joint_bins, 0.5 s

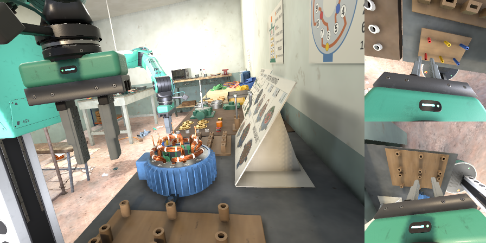R joints 104 60 -101 104 -83 89 -61, 569 -342 1033, 1 0 -100, -96 -26 -1, 32. L joints 102 63 -125 123 81 -67 60, 453 315 867, 0 0 -100, -1 -100 0, 21. Torso joints 635. Base. Camera 749 -570 1122, -25 94 -23, 97 22 -13

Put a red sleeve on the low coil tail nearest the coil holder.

128 128 128 128 128 128 128 75 111 129 140 125 121 126 128 48 128 128 128 128
